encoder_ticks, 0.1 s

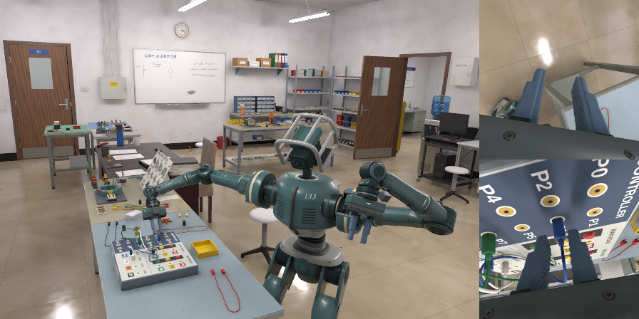R joints 28 96 -59 51 -27 85 63, 298 -644 87, 32 56 -76, -87 49 0, 21. L joints 131 73 -87 116 -78 104 -102, 389 330 376, 44 0 -90, 50 -83 25, 30. Torso joints 351. Base. Camera 1411 595 846, -80 -55 -23, -57 82 2
2367,3135,1371,2628,1742,3021,2768,21,3535,2881,1063,3367,1159,3226,889,30,351,0,0,2048

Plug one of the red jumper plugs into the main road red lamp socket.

2385,3161,1406,2592,1740,3093,2755,21,3535,2880,1063,3367,1159,3226,889,30,351,0,0,2048
